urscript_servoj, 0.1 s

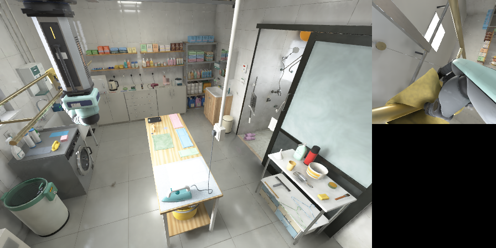R joints -33 61 56 21 17 86, 713 379 1767, 47 64 60, 60 -74 31, 20, tips 15 22 124, 23 71 126, 5 44 74, -11 40 66, -27 38 59. Torso joints 590. Base. Camera -1136 -373 2216, 80 -24 -55, -29 -96 0
servoj([-0.5835, 1.0630, 0.9808, 0.3745, 0.3004, 1.4980])
rq_move(201)
set_thumb([0.015, 0.022, 0.124])
set_index([0.023, 0.071, 0.126])
set_middle([0.005, 0.044, 0.074])
set_ring([-0.011, 0.040, 0.066])
set_little([-0.027, 0.038, 0.059])
set_torso([0.590])
set_base([0.000, 0.000, 0.0000])

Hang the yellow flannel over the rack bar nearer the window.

rq_move(200)
set_ring([-0.012, 0.040, 0.065])
